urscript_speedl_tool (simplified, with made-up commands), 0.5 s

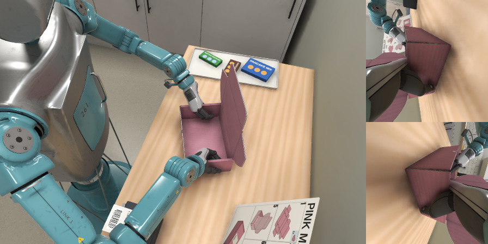R 114 824 398, 69 72 -9, 0 12 99, 3, tips 14 42 124, 20 60 123, 4 60 123. L 97 822 639, 66 75 7, -12 1 99, 8, tips 17 -41 124, 21 -64 124, 4 -64 124. Base. Camera 848, 0 81 58, 100 0 0

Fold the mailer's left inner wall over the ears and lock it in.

right: speedl(in_tool([0.000, 0.000, 0.000, 0.00, 0.00, 0.00]), a=5)
right: rq_move(255)
right: set_thumb([0.000, 0.000, 0.000])
right: set_index([0.000, 0.000, 0.000])
right: set_middle([0.000, 0.000, 0.000])
left: speedl(in_tool([0.012, 0.001, 0.015, 0.00, 0.00, 0.00]), a=5)
left: rq_move(255)
left: set_thumb([0.005, 0.000, 0.000])
left: set_index([0.000, 0.000, 0.000])
left: set_middle([0.000, 0.000, 0.000])
set_base([0.000, 0.000, 0.000])
